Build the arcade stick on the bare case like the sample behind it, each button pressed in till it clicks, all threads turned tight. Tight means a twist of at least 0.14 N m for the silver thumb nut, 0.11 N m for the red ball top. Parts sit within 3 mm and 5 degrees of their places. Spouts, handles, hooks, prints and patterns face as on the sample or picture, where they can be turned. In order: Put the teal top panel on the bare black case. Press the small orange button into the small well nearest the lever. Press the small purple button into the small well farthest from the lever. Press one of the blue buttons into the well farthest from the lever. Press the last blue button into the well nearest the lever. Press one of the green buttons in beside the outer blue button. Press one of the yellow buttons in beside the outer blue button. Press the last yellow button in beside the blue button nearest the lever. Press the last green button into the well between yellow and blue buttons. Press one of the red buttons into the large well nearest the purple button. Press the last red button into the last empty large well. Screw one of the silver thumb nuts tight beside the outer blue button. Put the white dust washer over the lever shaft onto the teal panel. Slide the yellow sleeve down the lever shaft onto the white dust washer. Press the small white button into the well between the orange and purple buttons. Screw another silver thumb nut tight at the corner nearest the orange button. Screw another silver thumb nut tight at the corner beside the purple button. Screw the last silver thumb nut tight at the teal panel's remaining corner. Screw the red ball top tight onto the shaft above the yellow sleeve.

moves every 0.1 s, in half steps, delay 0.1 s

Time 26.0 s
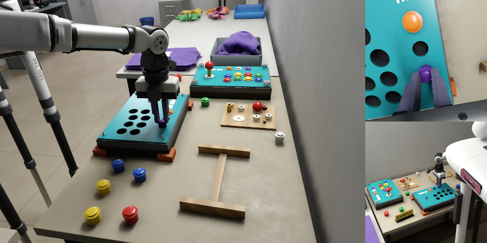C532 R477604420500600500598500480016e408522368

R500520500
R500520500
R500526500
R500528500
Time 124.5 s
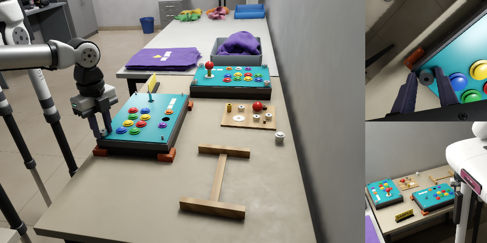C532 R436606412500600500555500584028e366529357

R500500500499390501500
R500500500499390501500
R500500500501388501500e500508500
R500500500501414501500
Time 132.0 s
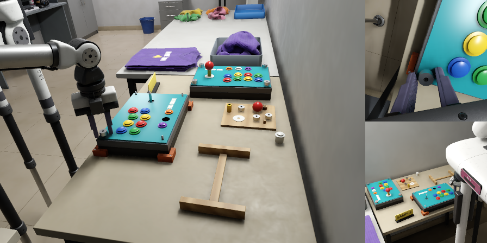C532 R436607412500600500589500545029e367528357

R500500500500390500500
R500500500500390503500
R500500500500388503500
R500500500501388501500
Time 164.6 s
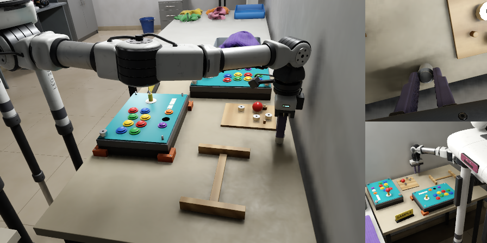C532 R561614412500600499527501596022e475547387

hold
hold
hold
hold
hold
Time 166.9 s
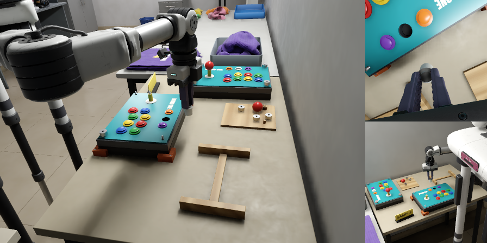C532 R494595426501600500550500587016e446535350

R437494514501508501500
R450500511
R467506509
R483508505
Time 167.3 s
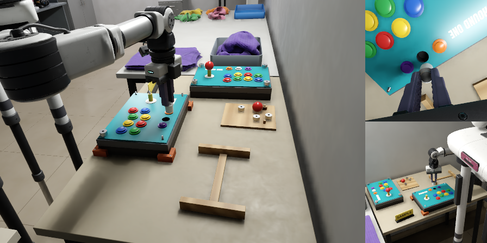C532 R481594429500600500554500584016e442533347

R493506501
hold
hold
hold
R496508501
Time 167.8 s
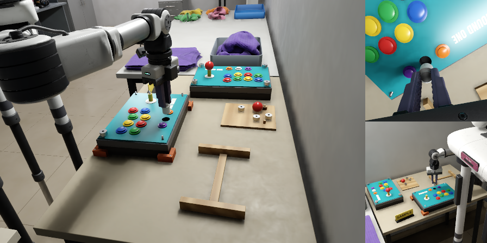C532 R479595429500600500554500584016e441533347

R493518501
R494522503
R497520500
R500516500
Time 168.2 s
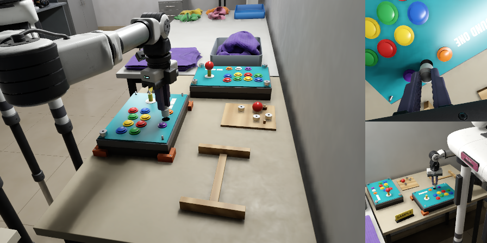C532 R478598429500600500554500584016e441535347

R500514500500502500500
R500514500
R500516500
R500520500
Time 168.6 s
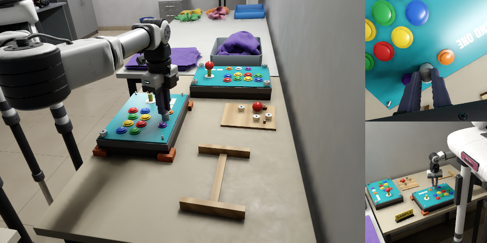C532 R478601429500600500554500584016e441536347

R500526500
R500524500e503516503
R500522500e501518501
R500528500
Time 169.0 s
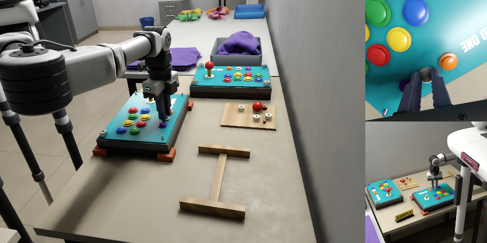C532 R478606429500600500554500584016e442539347

R499538499
R499540499
hold
hold
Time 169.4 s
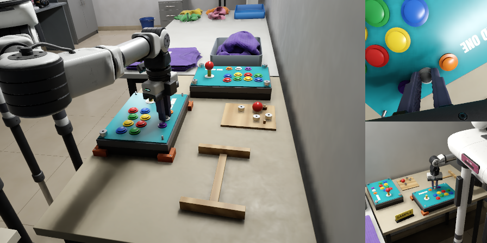C532 R478606429502600500554499584016e442540347

R499522499
R499506499500500503510
R499504499500500503505
hold
hold
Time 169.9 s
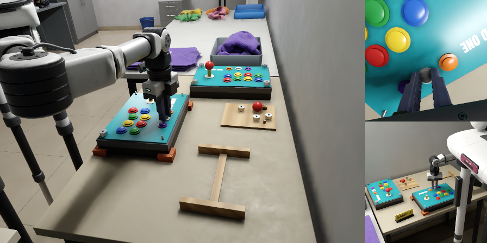C532 R478606429501600501554499584020e441540347

hold
hold
R500500500
R503482500
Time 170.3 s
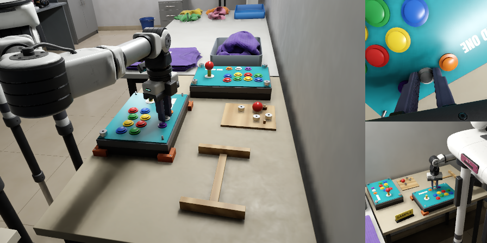C532 R478606429500600501554499584022e442540347

R511462503
R535456514
R563464527500500500508
R582482536
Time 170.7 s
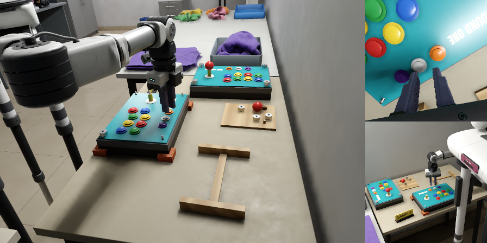C532 R484599431500600500554500584021e444536349

R592498541
R593508542
R595514541
R593516539
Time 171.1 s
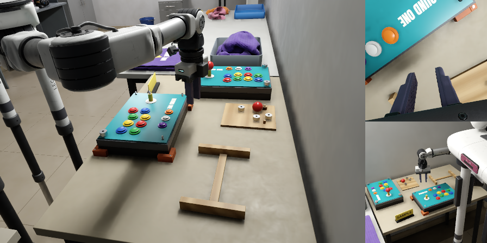C532 R503599440500600500554500584029e457536360

R593514539500500500500
R593514539
R590516539
R581518534
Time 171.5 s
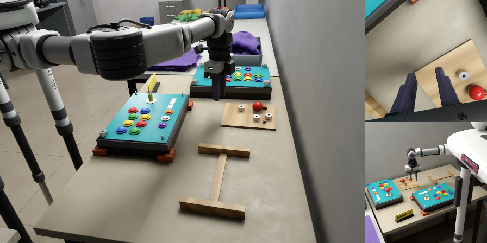C532 R524602449499600500554500584029e469538375

R571518530
R557518524
R543518517
R526516511
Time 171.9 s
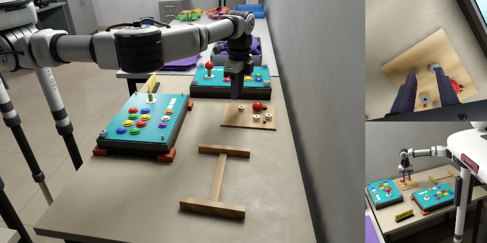C532 R538605455499600500554500584029e476541389

R514514506
R507510502
hold
R500500500
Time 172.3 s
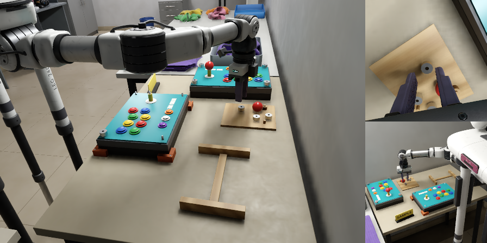C532 R541608456500600500554500584029e477543392

hold
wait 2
R503518500
R504534499
R503540500
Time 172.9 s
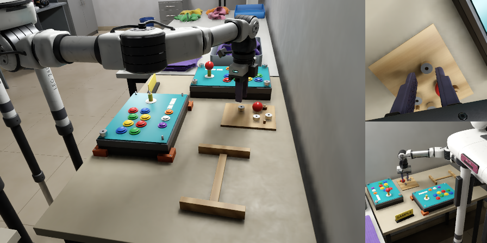C532 R541609456500600500554500584029e477543393

R500536500
R500526500
R501516499
R500508500
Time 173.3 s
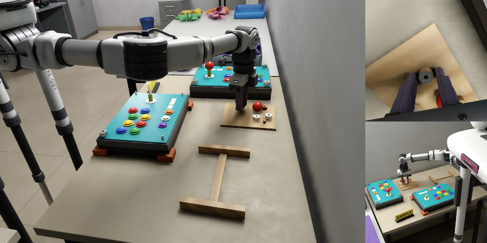C532 R542616456500600500554500584029e477547393

hold
hold
R500500500500500500470
hold
hold
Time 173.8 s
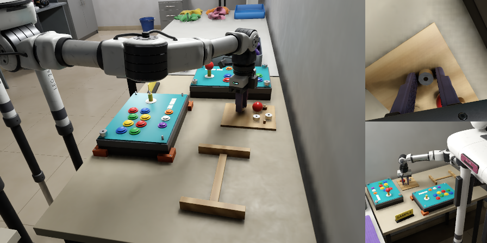C532 R542617456500600500554500584029e477548393

hold
hold
hold
R486484502500498500500
R469466507500496500500
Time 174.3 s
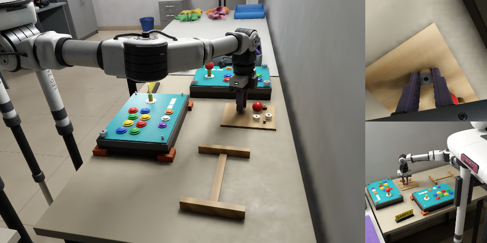C532 R542617456500600500554500584019e477548393

R444458513500494500500
R421458518499494501500e486480464
R409460519499492501500
R403462522500492500500
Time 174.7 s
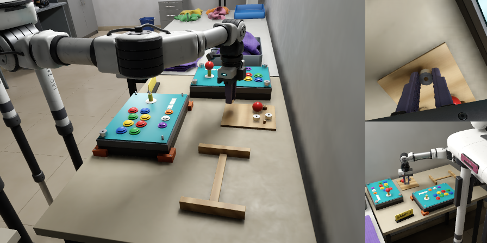C532 R530609459500600500551500586019e475543387

R401466523500492500500
R401468523501490501500
R409472522500492503500
R419478518500494503500
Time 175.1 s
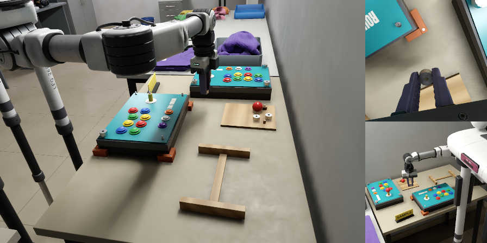C532 R509602463501600500545499589019e472538381

R433486516500494500500
R447492513500496500500
R464500508
R480506505
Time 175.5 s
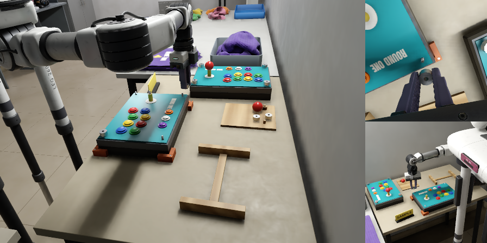C532 R494598467501600500541500591019e471536379

R491506502
hold
hold
R503510500
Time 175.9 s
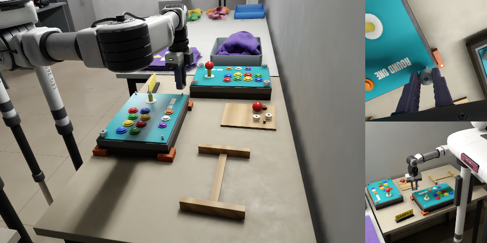C532 R491599467500600500541500591019e471536379

R504520499
R501520499
R501514499
R500510500
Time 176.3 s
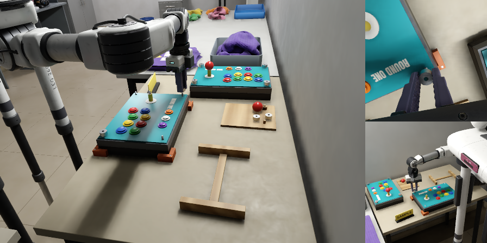C532 R491602467500600500541500591019e471538379

R500510500
hold
hold
hold
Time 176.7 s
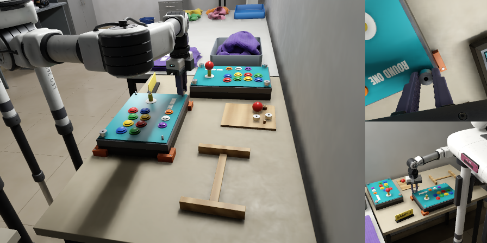C532 R491604467500600500541500591019e471539379

R500504500
R500510500500506500500
R500508500500540500500e500510500
R500502500500580500500e500504500
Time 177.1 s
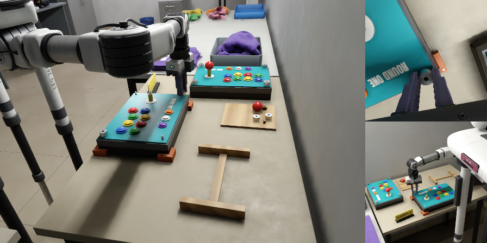C532 R491605467500600500546500589019e471539379

R501504499500598500500
R501504499500602497500
R501504499500602497500
R500504500499602499500e501502501
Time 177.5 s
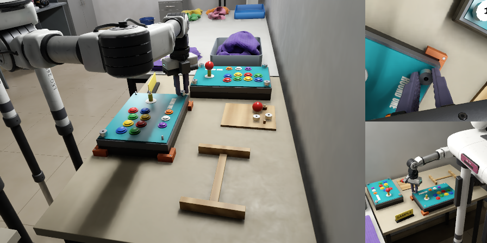C532 R491605467500600500593500536019e471539379

R500504500499602499500
R500504500500602497500
R500504500500602497500
R500504500500602500500
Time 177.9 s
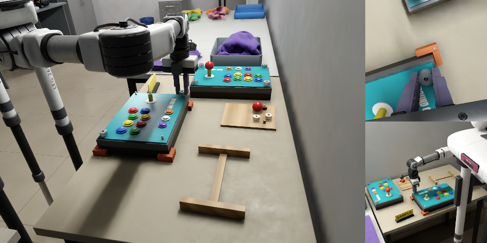C532 R491605467500600500592500462019e471539379

R500504500500602500500
R500504500500602497500e500504500
R500504500500602497500
R500504500499602499500
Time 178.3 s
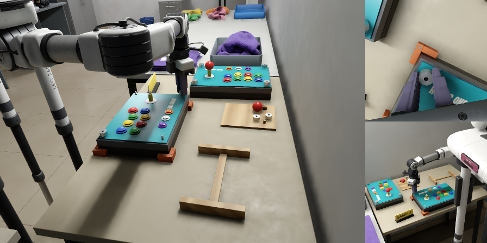C532 R491605467500600500540500408019e471539379

R500504500500602500500
R500504500500602500500
R500504500499600499500
R500504500500600497500
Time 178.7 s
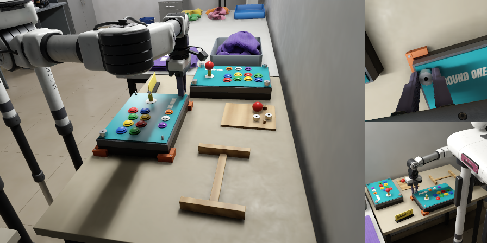C532 R491605467500600500466500406019e471538379

R500504500500602497500e500502500
R500504500500602500500
R500504500500602500500
R501504501500596500500
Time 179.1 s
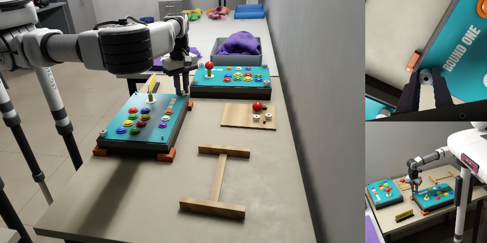C532 R491605467500600500411500455019e471538379

R501504501500560500500
hold
hold
hold
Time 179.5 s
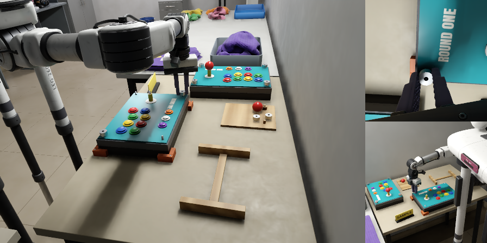C532 R491605467500600500401500490019e471537380

R500500500
hold
hold
hold
R501500501500500500510
R500500500500500500509
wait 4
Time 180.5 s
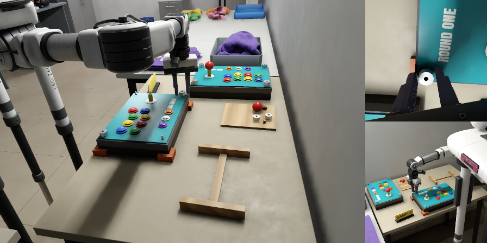C532 R491605467500600500401500490028e471537380

R501502501500484500500
R501504501500442500500
R499504501500404500500
R497502500500390500500
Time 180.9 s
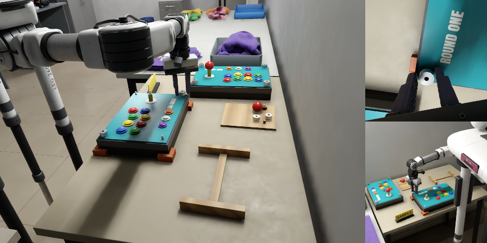C532 R491606467500600500404500471028e471537380

R500500500500390500500
R500500500499390501500
R500500500499390501500e501510501
R500500500500390503500
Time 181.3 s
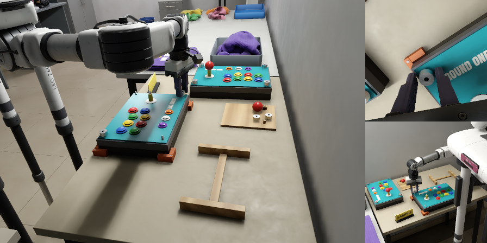C532 R491606467500600500457500410028e471537380

R501500499501388501500
R500500500501388501500
R500500500500390500500
R501500501500390500500
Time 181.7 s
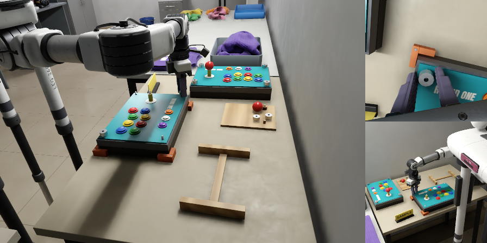C532 R491606467500600500538500407028e471539379

R500500500499390501500
R500500500499388501500e501506501
R500500500501388501500
R500500500501390501500
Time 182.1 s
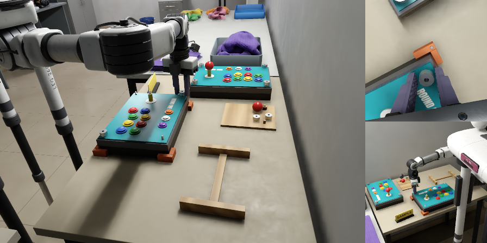C532 R491606467500600500594500466028e471539380

R500500500499390501500
R500500500499390501500
R500500500499390501500e501506501
R500500500501388501500
